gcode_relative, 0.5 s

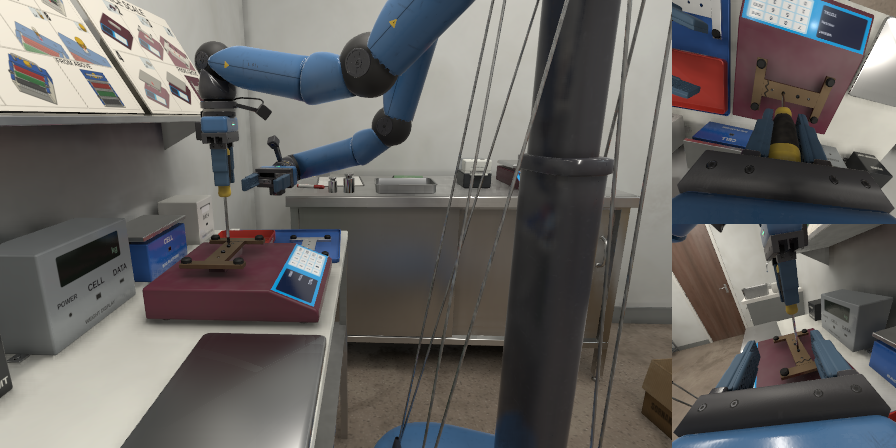R 473 -252 211, 40 91 -6, 91 -40 0, 70. L 545 -133 245, 0 0 -100, 18 98 0, 31. Base. Camera 463 740 363, -16 -96 -25, -99 17 -1

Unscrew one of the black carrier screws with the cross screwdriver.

T2 G91 G1 X2.4 Y2.4 Z0.2 A-0.2 B0.0 C-64.5 S0.0
